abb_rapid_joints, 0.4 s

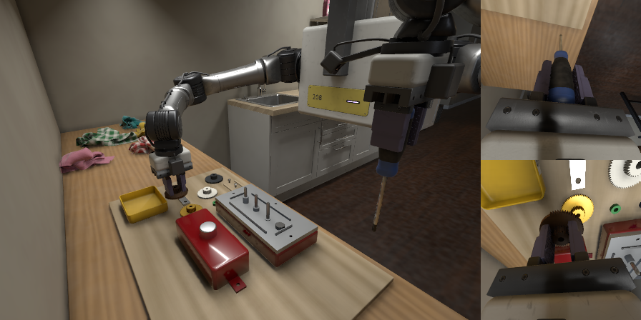R joints 79 31 -91 88 81 -83 -31, 567 -144 101, -1 0 -100, -100 3 1, 24. L joints 94 65 -75 124 102 -104 149, 407 303 317, 0 0 -100, -100 3 0, 29. Torso joints 384. Base. Camera 761 436 427, -53 -75 -40, -80 59 -3
T_ROB_R: MoveAbsJ [79.1,31.1,-90.9,88.4,81.1,-83.3,-30.5], vmax, fine, tool0;
T_ROB_R: g_MoveTo 23.7;
T_ROB_L: MoveAbsJ [94.2,64.9,-75.1,123.5,102.1,-104.4,148.7], vmax, fine, tool0;
T_ROB_L: g_MoveTo 28.8;
Set_torso [383.5];
Set_base [0.0,0.0,0.0];

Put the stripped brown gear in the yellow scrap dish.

T_ROB_R: MoveAbsJ [77.4,33.9,-91.4,75.9,81.9,-79.4,-45.5], vmax, fine, tool0;
T_ROB_R: g_MoveTo 0.0;
T_ROB_L: MoveAbsJ [94.2,64.8,-75.1,123.5,102.1,-104.5,148.7], vmax, fine, tool0;
T_ROB_L: g_MoveTo 0.3;
Set_base [0.0,-0.2,0.0];
